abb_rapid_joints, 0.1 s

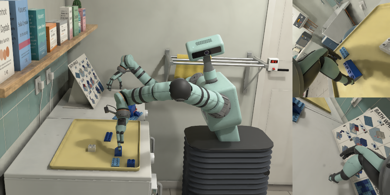R joints 65 48 17 72 99 -129 16, 640 -414 926, -1 0 -100, 86 51 -1, 64, tips 13 1 104, 18 78 105, 3 78 105. L joints 129 73 -118 96 126 -116 173, 565 375 900, 0 0 -100, 5 -100 0, 47, tips 13 1 105, 13 -80 105, 5 -36 62. Torso joints 126. Base. Camera 497 1695 1527, -3 -95 -30, -100 2 4
T_ROB_R: MoveAbsJ [65.4,48.0,17.0,72.4,98.7,-129.1,16.3], vmax, fine, tool0;
T_ROB_R: g_MoveTo 64.1;
T_ROB_R: Set_thumb [13.0,0.8,104.1];
T_ROB_R: Set_index [18.1,77.5,105.5];
T_ROB_R: Set_middle [3.3,77.6,105.2];
T_ROB_L: MoveAbsJ [129.1,73.0,-118.5,96.2,126.0,-115.7,172.8], vmax, fine, tool0;
T_ROB_L: g_MoveTo 47.1;
T_ROB_L: Set_thumb [13.1,1.4,104.8];
T_ROB_L: Set_index [12.8,-80.1,105.4];
T_ROB_L: Set_middle [5.3,-36.4,62.2];
Set_torso [125.6];
Set_base [0.0,0.0,0.0];

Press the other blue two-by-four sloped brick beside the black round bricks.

T_ROB_R: g_MoveTo 64.3;
T_ROB_R: Set_thumb [12.3,0.3,103.9];
T_ROB_R: Set_middle [3.3,77.4,105.2];
T_ROB_L: MoveAbsJ [129.3,72.9,-118.9,96.1,126.3,-115.5,172.9], vmax, fine, tool0;
T_ROB_L: Set_thumb [13.3,1.5,104.4];
T_ROB_L: Set_index [12.8,-80.4,105.3];
T_ROB_L: Set_middle [4.4,-36.5,62.4];
Set_base [0.0,-0.2,0.0];
